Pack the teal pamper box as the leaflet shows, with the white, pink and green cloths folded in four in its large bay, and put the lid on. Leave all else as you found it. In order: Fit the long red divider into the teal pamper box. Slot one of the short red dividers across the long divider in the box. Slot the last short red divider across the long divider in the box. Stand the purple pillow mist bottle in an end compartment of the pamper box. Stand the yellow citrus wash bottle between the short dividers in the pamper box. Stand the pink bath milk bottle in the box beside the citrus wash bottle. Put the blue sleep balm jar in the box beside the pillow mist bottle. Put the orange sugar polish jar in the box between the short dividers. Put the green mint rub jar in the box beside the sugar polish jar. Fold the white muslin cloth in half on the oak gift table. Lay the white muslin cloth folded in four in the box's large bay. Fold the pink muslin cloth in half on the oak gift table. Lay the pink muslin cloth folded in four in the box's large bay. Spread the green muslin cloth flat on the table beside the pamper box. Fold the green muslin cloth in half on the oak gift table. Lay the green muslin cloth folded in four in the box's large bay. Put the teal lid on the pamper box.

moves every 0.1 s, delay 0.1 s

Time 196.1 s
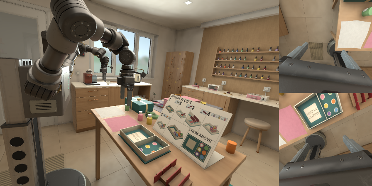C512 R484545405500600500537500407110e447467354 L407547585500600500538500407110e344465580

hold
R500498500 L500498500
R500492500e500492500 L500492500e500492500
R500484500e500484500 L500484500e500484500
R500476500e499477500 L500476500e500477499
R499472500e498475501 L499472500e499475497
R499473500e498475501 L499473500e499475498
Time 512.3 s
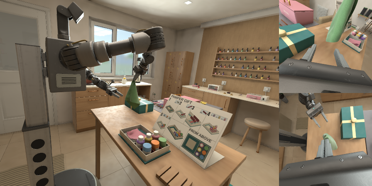C512 R490528503458582539568499574002e513467412 L462572529587537468465500406060e357534597

R500500499500495500500
R500500499500495500500
hold
R500500500500498500500
hold
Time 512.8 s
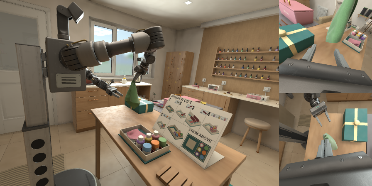C512 R490528503455582536561499579002e512466414 L462572529587537468465500406060e357534597

hold
hold
hold
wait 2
L500499497
L500498494500499499495
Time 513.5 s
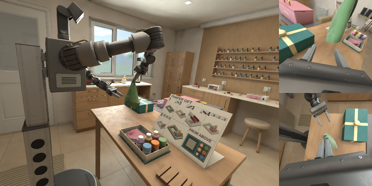C512 R491528503455582536561499579002e512466414 L462572529587537468465500406060e358534596

L499497489
L499496485499498499492
L499493481499497499500
L498492476499497499494
L498492475500497498500
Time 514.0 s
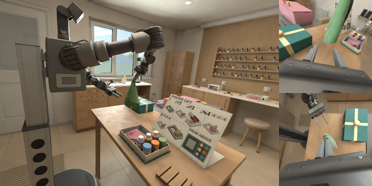C512 R491528503455582536561499579002e512466414 L461570522589536470468500405044e360539593

L498492474500497498494
L499492475500496498500
L500492475499496498496
L503494476499497499500
L507495479500497499500
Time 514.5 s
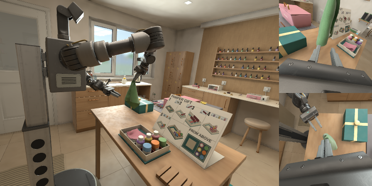C512 R491528503455582536561499579002e512466414 L461566509591533475474500404034e365553583

L513496484500496498500
L517499487500495498500e517523474
L519500491500495499500e518516478
L517500493500496499500e516512482
L513500496e509509487
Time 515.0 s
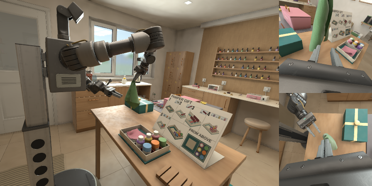C512 R491528503455582536561499579002e512466414 L468565502593531481480500402034e373562572

L508499497e506505492
L504499499500499500500e503502496
hold
hold
hold
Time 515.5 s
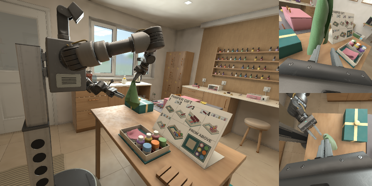C512 R491528503455582536561499579002e512466414 L471565501594531483482500402034e375564570

L501501499
L503501498
L506502497
L509502496
L510503495
L511503496
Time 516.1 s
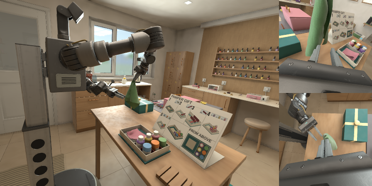C512 R490528503455582536561499579002e512466414 L474566500594531483482500402034e378564568

L511503498
L511503499
L511503500
L511503501
L511503501
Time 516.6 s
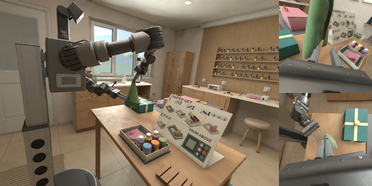C512 R491528503455582536561499579002e512466414 L479568499594531483482500402034e382563567

L511503500
L512503499e510494500
L512502498
L511503498
L510502498
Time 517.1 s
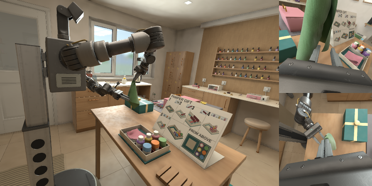C512 R491528503455582536561499579002e512466414 L485569498594531483482500402034e386561567

L508501498
L506500498
hold
hold
hold
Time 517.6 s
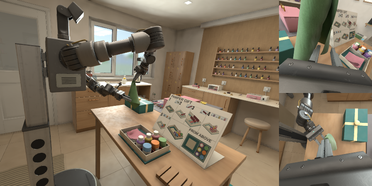C512 R491528503455582536561499579002e512466414 L488570498594531483482500402034e388560566

hold
hold
hold
hold
hold
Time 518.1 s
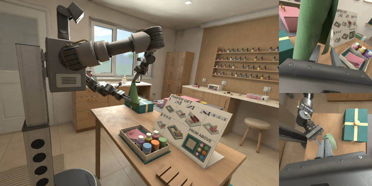C512 R491528503455582536561499579002e512466414 L488570498594531483482500402034e388560566

hold
hold
hold
hold
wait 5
L500500500500505500500
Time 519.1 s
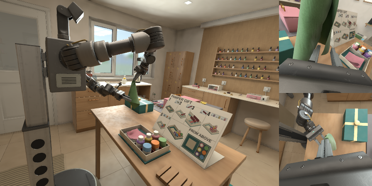C512 R491528503455582536561499579002e512466414 L488570498594531483482500402034e388560566

L500500500500510500496
L500500502500515500500
L499500501499517500491
L499500501500518500500e501473524
L498500501500518500494
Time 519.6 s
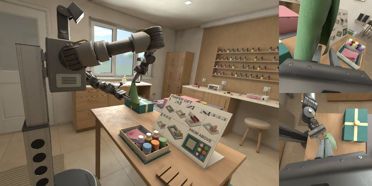C512 R490528503455582536561499579002e512466414 L488570498587530462460500408025e387551576

L499499500500517500500
L498500500500516501494
L499500500500514500500
L498500501500511500495
L499500501500507500500
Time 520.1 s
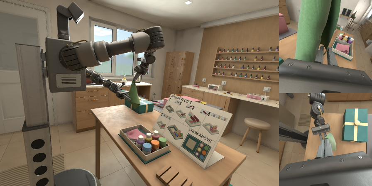C512 R491528503455582536561499579002e512466414 L487570498575530441438500421006e389542581

L499500500500504500500
hold
hold
hold
L500499500500500500495
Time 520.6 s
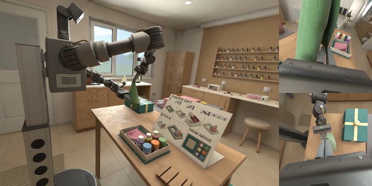C512 R491528503455582536561499579002e512466414 L487570498573530439436500423006e389541582

hold
hold
hold
hold
hold
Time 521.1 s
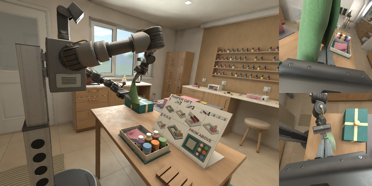C512 R491528503455582536561499579002e512466414 L487570498573530439436500423002e389541582

hold
hold
hold
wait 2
R500497500e498493501 L500498500
R500491500e498487501 L500491500e501488501
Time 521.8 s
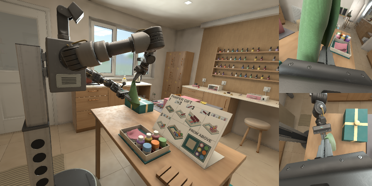C512 R491528503455582536561499579002e512466414 L487570498573530439436500423002e389541582

R499482500e499480501 L499482500e501479501
R499475500e500476501 L499475500e501474501
R499472499e499474501 L499473500e500474501
R500473499e499475501 L500474500e501476501
R500478500e500478501 L500478500e500478500
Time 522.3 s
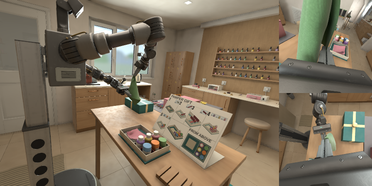C512 R490516503455582536561499579002e512454414 L487558498573530439436500423002e389529583

R500487500e501485501 L500486500e500484498
Le500493498
hold
hold
hold
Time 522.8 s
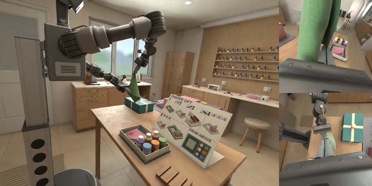C512 R490513503455582536561499579002e512450414 L487555498573530439436500423002e389526582

hold
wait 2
L500500500
hold
R500500500
R500500500499501500500
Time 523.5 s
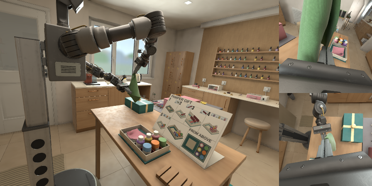C512 R491513503455582536561499579002e512450414 L487555498573530439436500423002e389526582

R501501499499502500500 L499501502
R503501499499504500500 L499501503
R504502498499505501500 L499502505
R505502497499507501500 L500501505501500501500
R505503496499508501500 L499502506502500502500
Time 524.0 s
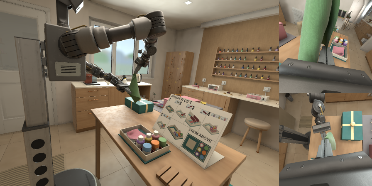C512 R492514502457582537567501574002e513451412 L487556500573531439436500423002e388525583

R506504496499510502500 L499502507503501502500
R506505496499511502500 L498503509504501503500
R507506496498512502500 L499502510505501503500
R508506496498512502500 L499502510507501504500
R509507495498513502500 L499502510508501505500
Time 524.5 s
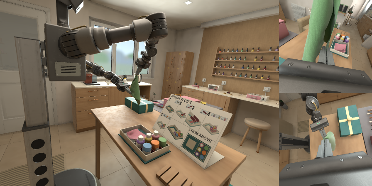C512 R495517500462582543579505560002e514455407 L486557504570539440434503424002e389520585

R509508495498515502500 L499501511508500506500
R509509494498516502500 L498501511509500507500
R509510495498516503500 L498501512510501507500
R510510495497516503500 L499500512511501507500
R510512495497516503500 L500500512511501508500
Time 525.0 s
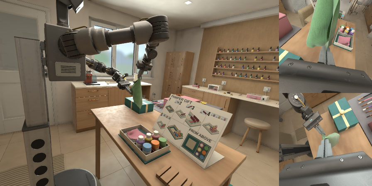C512 R500521498470582549592511537002e515460401 L486558510565555447433508426002e393510587

R510512495497516502500e501505491 L500499512511501508500
R510513495498517502500e500504492 L500499512512502508500
R509513495498517502500e501507492 L500499512512502508500
R509514496498517503500e501508495 L501498512512501509500
R509515496497516503500e501507498 L501497511513501509500
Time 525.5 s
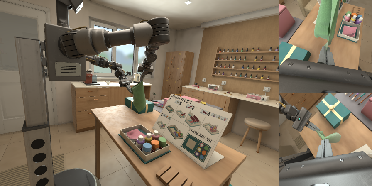C512 R505528496482583552598516509002e516463397 L486557516555573459430513429002e402497586

R509515497497516502500 L501497511513501509500
R508515497497516502500 L501496511513501509500
R507515497498515502500 L502496510513501509500
R507515497498515502500 L502496509512501509500e523472481
R507516497498514502500 L502496509512501509500e521473481
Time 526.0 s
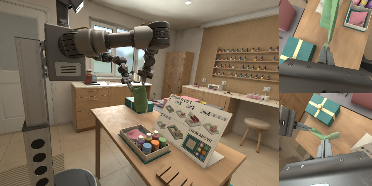C512 R509536494492585552596520482002e516467397 L487555521542587476427517434002e413483578

R506516498498513502500 L502495508512501508500e521475478
R506515499498512502500 L502496508512501508500
R505515499498512502500 L502496507512501508500
R505512500498511501500 L503494507511501507500
R504512500498509501500 L503496506510501507500
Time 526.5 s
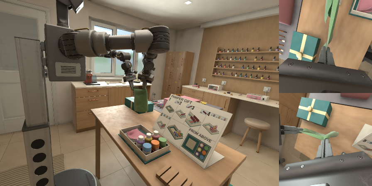C512 R512543494500586551589523462002e517471398 L488553525530595493423520439002e422473567

R504512500498508501500 L502496505509501506500
R504512500499506500500 L502496505509501506500
R503510500499505500500 L502497504508501505500
R502509499 L502497504507501505500e510487480
R502508499499502500500 L502497503506501504500e508487482
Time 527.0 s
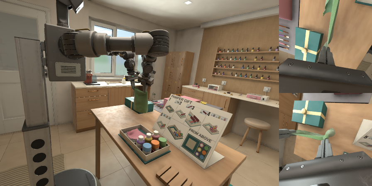C512 R513548494503587549585524453002e517474400 L490552527520598506420520443002e428467556

R502507499 L501497503505500503500
R502504500 L500498502504500502500e504492489
R501503500
L500499502501500501500
hold
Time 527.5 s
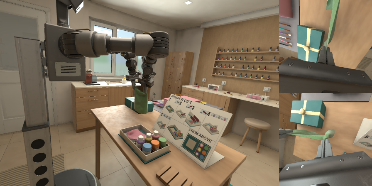C512 R514551494504587549584524452002e517475401 L491551528517598512419521445002e431464551

hold
L499500501
hold
hold
hold
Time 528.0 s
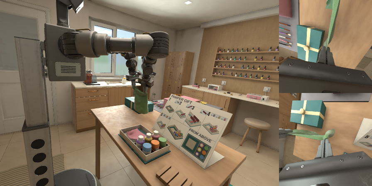C512 R514551494504587549584524452002e517475401 L491551528517598512419521445002e431464550

hold
hold
hold
hold
hold
hold
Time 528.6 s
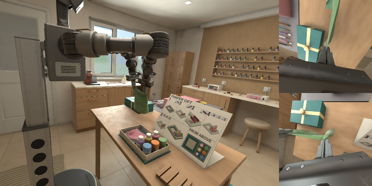C512 R514551494504587549584524452002e517475401 L491551528517598512419521445002e431464550

hold
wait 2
R501500499499501500500
R501501499499502501500 L500500501
R502502500498504502500 L500501502501500500500
R502502500497505503500 L501502502
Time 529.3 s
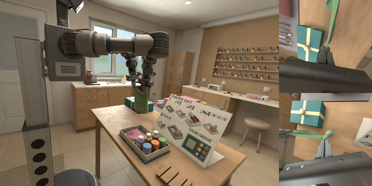C512 R514551495503587549583525450002e517475401 L491551528517598512419521445002e431464550

R502503500496508504500 L501503502501500501500
R502503501496510505500 L502503502501500501500e503497493
R502504501495511506500 L502504502502500501500e503495491
R502504501495511506500 L502503502502499501500e503496491
R502504501495511506500 L502504501502499501500e503500492
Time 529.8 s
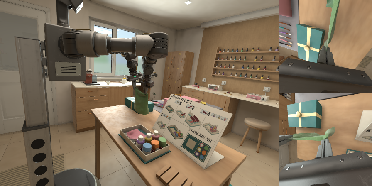C512 R515552495502590543572528437002e517475406 L492552528515598515419521445002e432463546

R502503502496510506500 L502504501e503500493
R501503502496509506500 L501504502501500501500e502500495
R501503501497507504500 L501503502501500501500e502502496
R500502500498505503500
R500501500498503502500 L500501500
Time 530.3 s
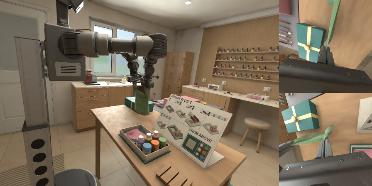C512 R515554496500593538559531425002e517475411 L493554529513598518419521445002e434464543

R499501499499502501500 L499501499
R498503498 L497503498
R496506496 L495506497
R494509495 L493509496
R491512493 L490512494
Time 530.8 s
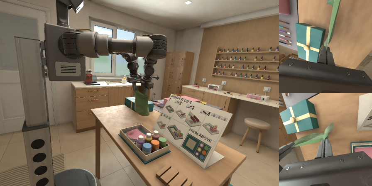C512 R514556495500593537557531424002e517476410 L492556528513598518419521445002e434465544

R488515492e500507497 L488515492
R486517490e501507494 L487516491
R486517490 L486516491
R486516489 L485516490
R485517489 L484518489
